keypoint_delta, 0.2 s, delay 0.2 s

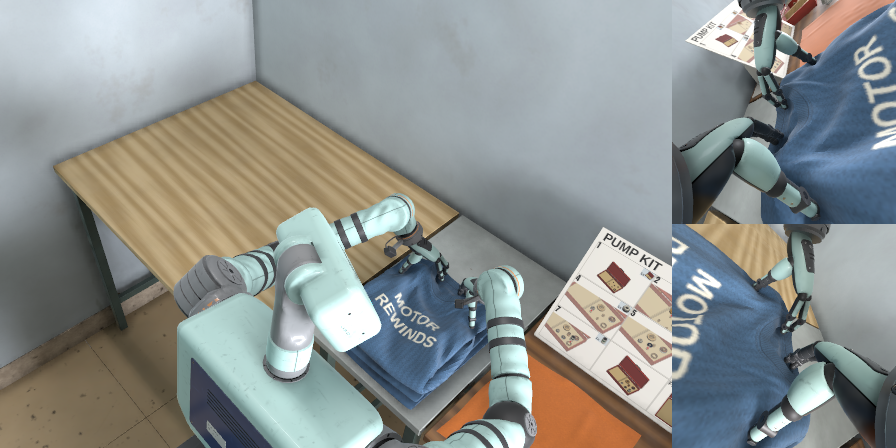R 358 1109 885, 0 100 -5, -6 5 100, 81, tips 13 -11 103, 18 89 104, 3 90 106. L 263 1109 987, -5 100 1, -99 -5 11, 81, tips 12 10 103, 18 -89 104, 3 -90 105. Base. Camera 1174, 3 69 72, 100 -5 0

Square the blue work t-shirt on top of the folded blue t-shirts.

R499505501500501504501500495t500500500i500499501m500500500 L500506500t500500500i500500500m500500500 B500500500
